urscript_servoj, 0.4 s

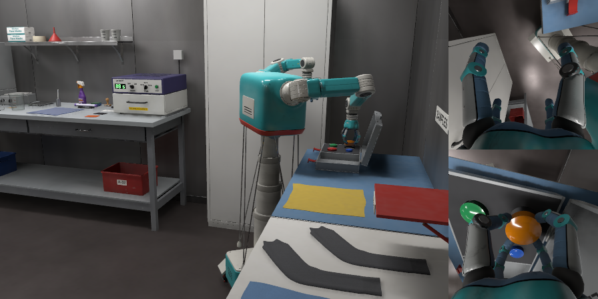R joints 92 32 -100 89 -83 63 -40, 454 -79 80, -1 1 -100, 39 -92 -1, 52, tips 0 -33 122, 34 0 122, 0 33 122, -32 0 122. L joints 86 70 -59 132 -71 95 -7, 320 220 288, 1 0 -100, 0 -100 0, 126, tips 0 73 123, 73 0 123, 0 -73 123, -73 0 123. Torso joints 503. Base. Camera -831 -2099 628, 25 93 -25, 96 -26 -1
servoj([1.6066, 0.5513, -1.7462, 1.5608, -1.4498, 1.1056, -0.6907]) # right
rq_move(149) # right
set_thumb([0.000, -0.033, 0.122]) # right
set_index([0.034, 0.000, 0.122]) # right
set_middle([0.000, 0.033, 0.122]) # right
set_ring([-0.032, 0.000, 0.122]) # right
servoj([1.5054, 1.2182, -1.0279, 2.2997, -1.2354, 1.6628, -0.1291]) # left
rq_move(0) # left
set_thumb([0.000, 0.073, 0.123]) # left
set_index([0.073, 0.000, 0.123]) # left
set_middle([0.000, -0.073, 0.123]) # left
set_ring([-0.073, 0.000, 0.123]) # left
set_torso([0.503])
set_base([0.000, 0.000, 0.0000])

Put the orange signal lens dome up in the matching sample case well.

servoj([1.5807, 0.5322, -1.7586, 1.5399, -1.4723, 1.0856, -0.6895]) # right
rq_move(179) # right
set_thumb([0.000, -0.023, 0.119]) # right
set_index([0.017, 0.000, 0.117]) # right
set_middle([0.000, 0.017, 0.117]) # right
set_ring([-0.018, 0.000, 0.117]) # right
